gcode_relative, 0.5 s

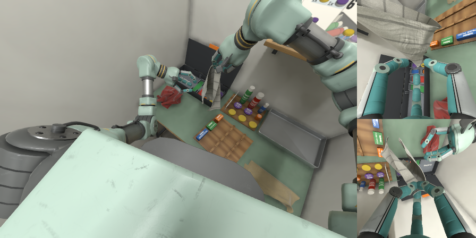R 545 37 1200, 35 29 -89, 63 64 45, 0, tips 0 -5 148, 6 3 148, -9 7 148. L 560 146 1044, 27 -84 -47, -93 -10 -35, 37, tips 0 27 147, 23 -14 147, -24 -13 147. Base. Head 22 60. Camera 89 26 1526, 46 19 -87, 38 -93 0

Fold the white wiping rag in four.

T1 G91 G1 X0.0 Y0.0 Z0.0 A0.0 B0.0 C0.0 S44.9
T2 G91 G1 X-11.5 Y22.9 Z6.7 A0.0 B0.0 C0.0 S47.4
T2 M100 (thumb) 0.0 5.1 1.1
T2 M100 (index) 4.8 -2.8 -0.1
T2 M100 (middle) -5.3 -3.2 0.5
